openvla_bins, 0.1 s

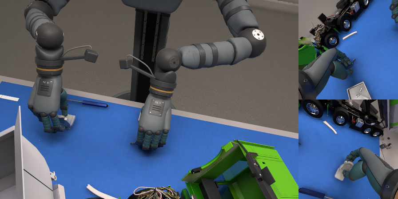R -228 52 850, 3 56 83, -20 81 -55, 28, tips 15 26 124, 24 68 126, 6 68 125, -10 40 66, -22 39 60. L -16 102 874, -15 64 76, 18 -74 65, 14, tips 15 -33 124, 20 -62 126, 4 -61 125, -13 -62 122, -27 -64 109. Camera 747, 9 -65 -76

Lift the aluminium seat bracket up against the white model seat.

128 128 128 128 135 124 74 128 128 128 128 128 128 128 128 128 128 128 128 128 128 128 128 128 128 128 128 128 36 128 128 128 128 128 128 128 128 128 128 128 128 128 128 128
